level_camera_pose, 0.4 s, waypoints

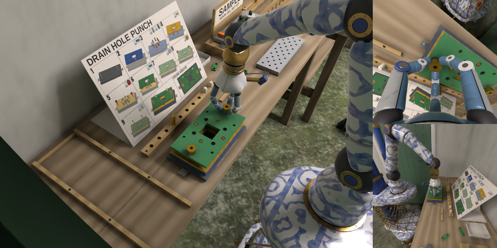R 142 697 698, 0 100 0, -55 0 -84, 20, tips 0 -18 146, 17 8 146, -15 10 146. Base. Camera 768, 2 75 67, 100 -2 0
R536674425500600500445500416020t500500500i500500500m500500500 B500500500

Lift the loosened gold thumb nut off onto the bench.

R536672425500600500493500400006t500516492i479490488m518488489
